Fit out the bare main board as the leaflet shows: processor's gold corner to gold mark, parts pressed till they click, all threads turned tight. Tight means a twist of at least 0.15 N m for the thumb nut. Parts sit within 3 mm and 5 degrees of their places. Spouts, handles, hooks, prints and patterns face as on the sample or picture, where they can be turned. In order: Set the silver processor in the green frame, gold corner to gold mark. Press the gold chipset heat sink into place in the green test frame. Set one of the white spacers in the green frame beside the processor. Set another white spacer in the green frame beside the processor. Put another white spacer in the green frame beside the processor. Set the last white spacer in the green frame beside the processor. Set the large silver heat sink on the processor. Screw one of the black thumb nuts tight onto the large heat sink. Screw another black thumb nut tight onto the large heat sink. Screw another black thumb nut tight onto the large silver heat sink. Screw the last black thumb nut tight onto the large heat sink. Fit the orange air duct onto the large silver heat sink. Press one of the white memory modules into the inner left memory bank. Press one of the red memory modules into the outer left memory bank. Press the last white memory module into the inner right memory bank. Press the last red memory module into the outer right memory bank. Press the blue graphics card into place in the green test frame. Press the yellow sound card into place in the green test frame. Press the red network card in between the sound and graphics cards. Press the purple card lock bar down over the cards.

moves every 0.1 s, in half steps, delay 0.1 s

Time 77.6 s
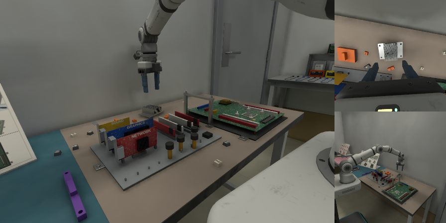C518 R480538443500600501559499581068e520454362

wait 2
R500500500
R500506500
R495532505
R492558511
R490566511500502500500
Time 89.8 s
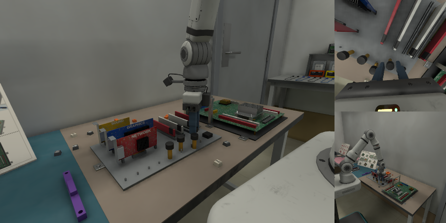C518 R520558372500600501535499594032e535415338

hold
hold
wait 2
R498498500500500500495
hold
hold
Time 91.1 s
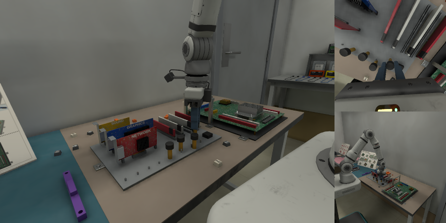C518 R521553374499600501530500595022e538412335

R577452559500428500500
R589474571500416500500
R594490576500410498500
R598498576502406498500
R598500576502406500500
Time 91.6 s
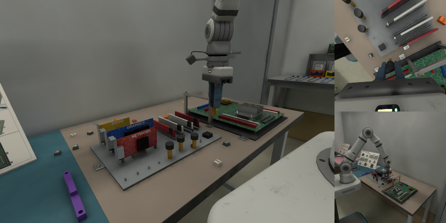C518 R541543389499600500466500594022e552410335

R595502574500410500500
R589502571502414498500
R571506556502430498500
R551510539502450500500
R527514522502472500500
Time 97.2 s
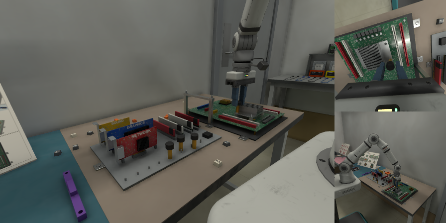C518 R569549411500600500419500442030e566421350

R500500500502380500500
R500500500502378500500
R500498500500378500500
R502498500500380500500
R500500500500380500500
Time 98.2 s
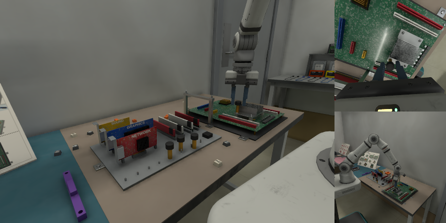C518 R569549411499600501596501473030e566421350

R500500498500380500500
R500500498502380500500
R500498500502380500500
R500498500500380500500
R500500500500378500500
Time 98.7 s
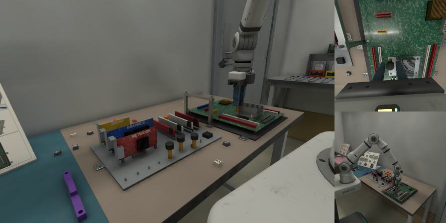C518 R569549411500600501566500575030e566421350

R500500500500378500500
R500500500500380500500
R500500500500380500500
R500500500500380502500
R500500500500380502500
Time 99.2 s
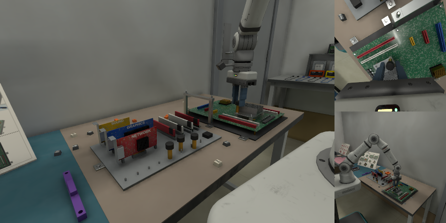C518 R569549411500600500471500596030e566421350

R500500500502380500500
R500500500502386500470
R500498500500428500500
R500500500500474500500
hold
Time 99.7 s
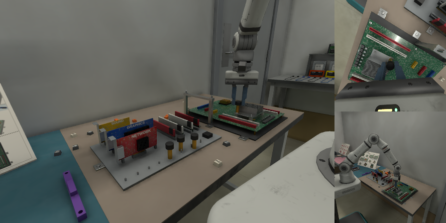C518 R569549411500600500404500528023e566421350

hold
hold
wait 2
R500500498500550500500
R500500498500600500500
R500500498500620500500
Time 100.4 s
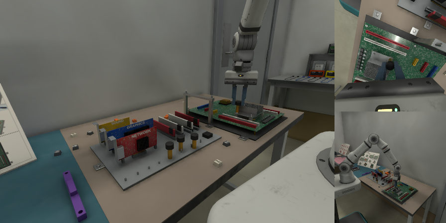C518 R569549411500600500409500541022e566421350

R500500500500620500500
R500500500500620500500
R500500500500622500500
R500500500500622500500
R500500500498620500500
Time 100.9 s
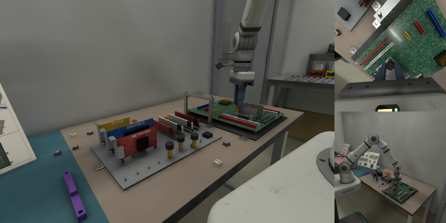C518 R569549411500600501509499600022e566421350

R500500500498620500500
R500500500498620500500
R500500502498620500500
R500500502498622500500
R500500502498622500500
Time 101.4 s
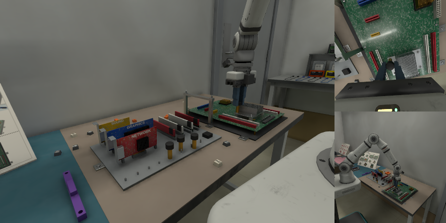C518 R569549411500600501593500536022e566421350

R500500502498620500500
R502500502498620500500
R502500502498622500500
R502500502498622500500
R502500502498620500500
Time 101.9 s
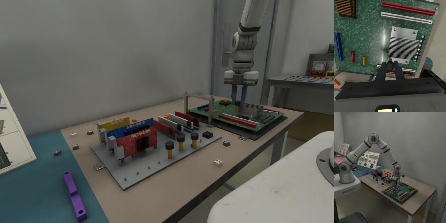C518 R569549411500600501572501431022e566421350

R502500500498620500500
R502500500498620500500
R502500500498622500500
R502500500498622502500
R502500500498620502500
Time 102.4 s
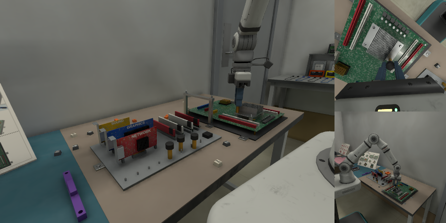C518 R569549411500600501469501405022e565421350

R502500500498620502500
R502500498498622502500
R502500498498614502510
R502500498498570502508
R502500498500526502500
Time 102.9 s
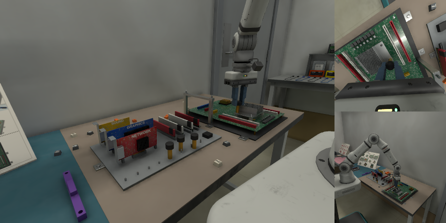C518 R569549411500600501402500481022e566421350

hold
R500500500500492500500
R498500500498448500500
R498500500500404500500
R500500500500384502500
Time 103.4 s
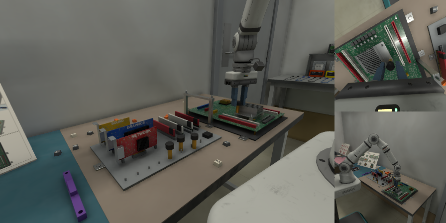C518 R569550411500600500408500461030e566421350

R500498500500380500500
R500498500500380500500
R500500500500380500500
R500500500500378502500
R500500500500378502500
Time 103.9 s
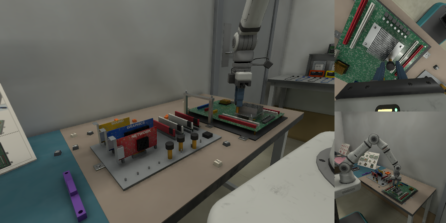C518 R569549411500600500495500400030e566421350

R500500500500380500500
R500500500502380500500
R500500500500380502500
R502498498500380500500
R500500500500378500500
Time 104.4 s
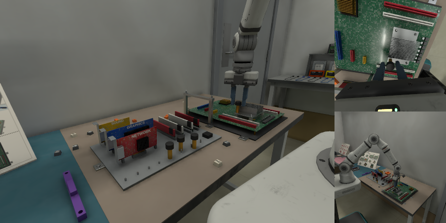C518 R569549411500600500588501452030e566421350

R500500500500378500500
R500500500500380500500
R500498500500380502500
R500498500500380502500
R500500500502380500500
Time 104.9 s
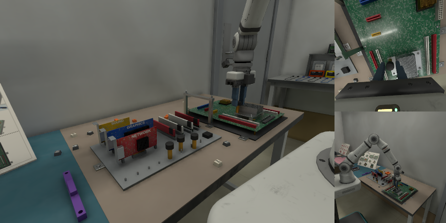C518 R569549411499600500581500559030e566421350

R500500498502378500500
R500500498500378500500
R500500500500380500500
R500500502500380500500
R500498500502380500500
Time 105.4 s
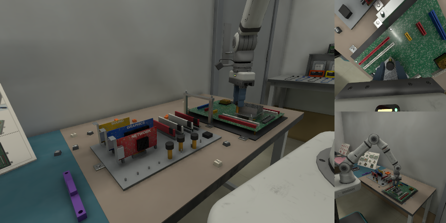C518 R569550411500600500482500598030e566421350

R500500500502380502500
R500500500500380502500
R500500500500386500470
R500500500500428500500
R500498498500474500500
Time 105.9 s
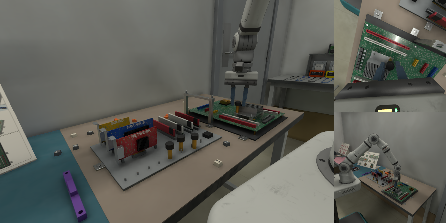C518 R569550411500600500405500532029e566421350

hold
hold
hold
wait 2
R500500500500550500500
R500500500500600500500
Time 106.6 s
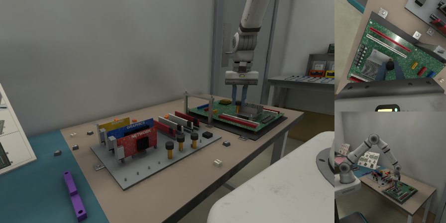C518 R569550411500600500405500532022e566421350

R500500500500620498500
R500500500500620498500
R500500500500620498500
R500500500498620498500
R500500500498620500500
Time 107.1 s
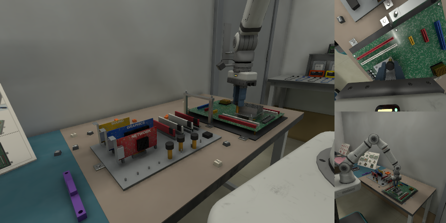C518 R569550411499600501486499599022e566421350

R500500500498620500500
R500500500498622500500
R500500500498622500500
R500500500498620500500
R500500500498620500500
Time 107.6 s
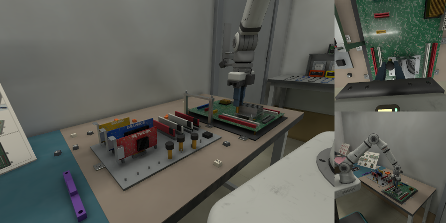C518 R569550411500600502583499555022e566421350

R500500500498622502500
R500500502498622502500
R502500502498620502500
R502500502498620502500
R502500500498622502500
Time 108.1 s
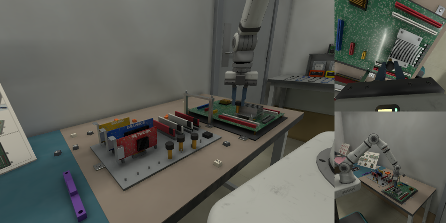C518 R569550411501600501586500449022e565421350

R502500500498622502500
R502500500500622502500
R502500500500622502500
R502500500500620502500
R502500500500620502500
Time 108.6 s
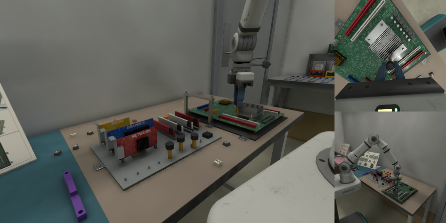C518 R569550411500600501491501400022e565421350

R502500500500622502500
R502500500500622500500
R502500500500620500500
R502500500500612500510
R502500500500572500508
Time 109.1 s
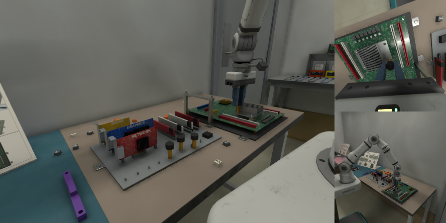C518 R569550411500600501407500464022e566421350

hold
R500498500500504500500
R498498500500492500500
R500500500500450500500
R500500498500404500500
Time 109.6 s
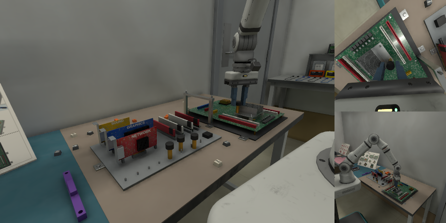C518 R569550411500600501402500479030e566421350

R500500498500384500500
R500498500500380502500
R500500500500378502500
R500500500500380500500
R500500500502380500500
